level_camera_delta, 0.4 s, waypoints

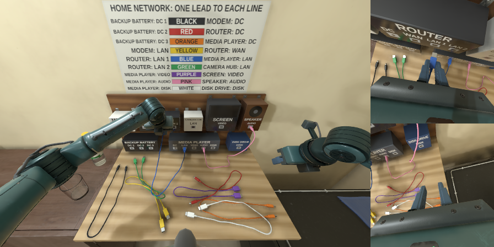R 343 372 306, 0 87 50, 100 0 0, 30. L -105 380 486, 0 86 51, 100 0 1, 14. Base. Head 0 34. Camera 588, 0 56 83, 100 0 0

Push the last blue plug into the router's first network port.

R500500500 L499500503500500500486 B500500500
